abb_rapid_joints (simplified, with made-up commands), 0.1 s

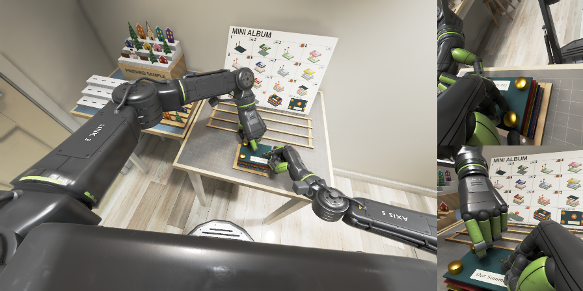R joints 28 70 -78 136 -39 -43 138, 378 -135 63, 38 65 -66, 91 -17 37, 0, tips 21 44 80, 17 50 125, 6 44 74, -10 40 66, -22 39 60. L joints 80 2 -93 58 120 -84 -96, 432 -67 55, 1 0 -100, 85 52 1, 17, tips 17 -25 106, 17 -70 108, 7 -43 73, -9 -40 64, -22 -40 58. Torso joints 391. Base. Head 5 57. Camera 92 3 547, 55 5 -83, 9 -100 0
T_ROB_R: MoveAbsJ [28.2,69.8,-77.5,135.7,-39.4,-42.6,138.3], v10, fine, tool0;
T_ROB_R: g_MoveTo 0.0;
T_ROB_R: Set_thumb [20.8,44.1,80.2];
T_ROB_R: Set_index [16.7,50.4,125.2];
T_ROB_R: Set_middle [6.1,43.6,74.1];
T_ROB_R: Set_ring [-9.9,40.1,65.9];
T_ROB_R: Set_little [-21.9,38.8,59.7];
T_ROB_L: MoveAbsJ [79.9,1.8,-92.5,58.3,119.7,-84.5,-95.7], v10, fine, tool0;
T_ROB_L: g_MoveTo 16.6;
T_ROB_L: Set_thumb [17.0,-24.8,106.2];
T_ROB_L: Set_index [16.9,-69.7,107.8];
T_ROB_L: Set_middle [6.6,-43.0,73.1];
T_ROB_L: Set_ring [-9.4,-40.4,64.0];
T_ROB_L: Set_little [-21.6,-39.9,58.0];
Set_torso [391.3];
Set_base [0.0,0.0,0.0];
Set_head [4.9,56.6];

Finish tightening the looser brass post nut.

T_ROB_R: MoveAbsJ [28.3,69.7,-77.6,135.5,-39.0,-42.7,138.1], v30, fine, tool0;
T_ROB_R: Set_thumb [20.8,44.3,80.3];
T_ROB_R: Set_index [14.8,54.9,126.1];
T_ROB_R: Set_middle [6.1,43.6,74.0];
T_ROB_R: Set_ring [-9.9,40.1,65.8];
T_ROB_R: Set_little [-22.1,38.7,60.0];
T_ROB_L: MoveAbsJ [79.7,11.8,-92.7,73.4,116.5,-66.6,-70.8], v800, fine, tool0;
T_ROB_L: g_MoveTo 17.5;
T_ROB_L: Set_thumb [16.9,-24.1,106.2];
T_ROB_L: Set_index [17.0,-70.1,107.8];
T_ROB_L: Set_middle [6.6,-43.3,73.9];
T_ROB_L: Set_ring [-10.4,-40.4,66.0];
T_ROB_L: Set_little [-21.6,-38.9,59.0];
Set_base [0.1,-0.1,0.0];
